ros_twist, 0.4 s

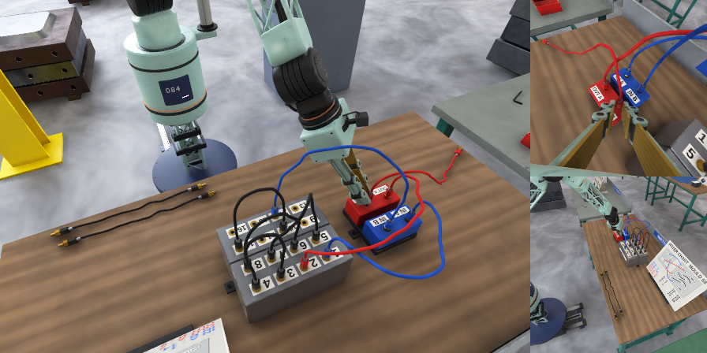R 993 294 114, 36 37 -86, 73 -68 1, 16. Base. Camera 1355 -116 721, -63 26 -73, 41 91 -3

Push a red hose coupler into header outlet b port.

twist: {linear: {x: 0.000, y: 0.000, z: -0.016}, angular: {x: 0.01, y: 0.00, z: 0.00}}
gripper: {position: 0.000}
cmd_vel: {linear: {x: 0.000, y: 0.000}, angular: {z: 0.000}}
